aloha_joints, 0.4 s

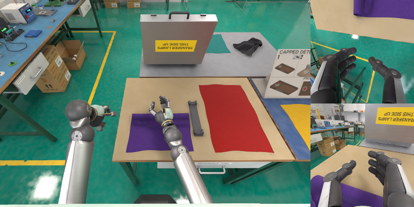R joints -6 -8 -16 92 0 -6 74, 629 -15 898, 95 28 -14, 30 -95 12, 30, tips 0 -24 145, 23 23 147, 0 23 147, -23 23 147. L joints -3 2 -2 125 15 -96 -12, 507 251 925, 44 -1 -90, -90 0 -44, 30, tips 0 25 145, 23 -23 146, 0 -23 147, -23 -23 146. Torso joints 803. Base. Head 0 52. Camera 128 0 1523, 62 0 -78, 0 -100 0
[-0.051, 0.040, -0.028, 2.187, 0.255, -1.676, -0.208, 0.24, 0.000, 0.025, 0.145, 0.023, -0.023, 0.146, 0.000, -0.023, 0.147, -0.023, -0.023, 0.146, -0.110, -0.136, -0.278, 1.608, 0.003, -0.109, 1.285, 0.24, 0.000, -0.024, 0.145, 0.023, 0.023, 0.147, 0.000, 0.023, 0.147, -0.023, 0.023, 0.147, 0.803, 0.000, 0.000, 0.000, -0.002, 0.901]

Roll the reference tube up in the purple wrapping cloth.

[-0.031, 0.037, -0.005, 2.178, 0.254, -1.716, -0.229, 0.24, 0.000, 0.025, 0.145, 0.023, -0.022, 0.147, 0.000, -0.023, 0.147, -0.023, -0.023, 0.146, 0.011, -0.120, -0.332, 1.374, 0.056, 0.081, 1.475, 0.24, 0.000, -0.024, 0.145, 0.023, 0.023, 0.147, 0.000, 0.023, 0.147, -0.023, 0.022, 0.146, 0.803, 0.000, 0.000, 0.000, -0.003, 0.901]
